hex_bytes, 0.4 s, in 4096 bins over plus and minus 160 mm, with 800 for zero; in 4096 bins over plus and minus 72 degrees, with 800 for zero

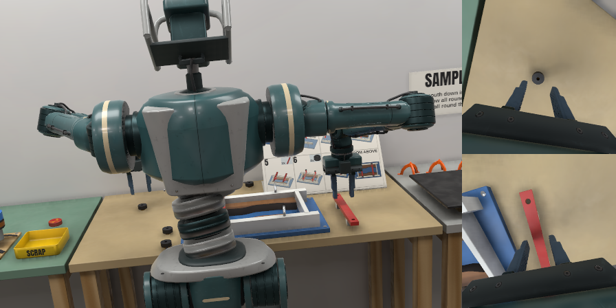R 294 587 1567, 0 100 -1, 100 0 3, 40. L -364 577 1750, 0 100 -1, 95 0 30, 47. Base. Camera 1550, -2 26 96, 100 9 0

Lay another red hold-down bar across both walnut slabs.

80E7F09AA80080E7FFA22800800800800800800922800800800
